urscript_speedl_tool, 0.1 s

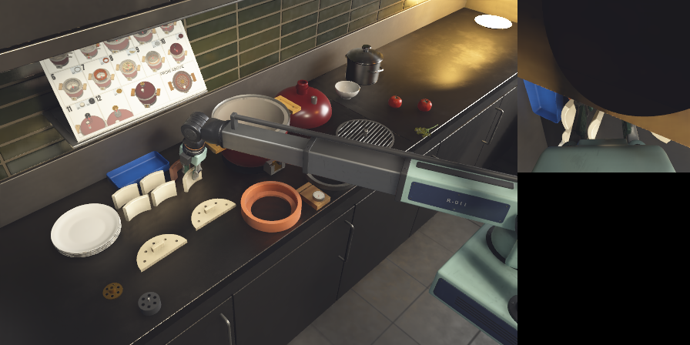R -230 970 1127, -19 96 21, 82 28 -51, 30. Base. Camera 1028, 0 65 76, 100 0 0

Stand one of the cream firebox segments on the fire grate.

speedl(in_tool([0.000, 0.000, 0.000, 0.00, 0.00, 0.00]), a=5)
rq_move(251)
set_base([0.000, 0.000, 0.00])
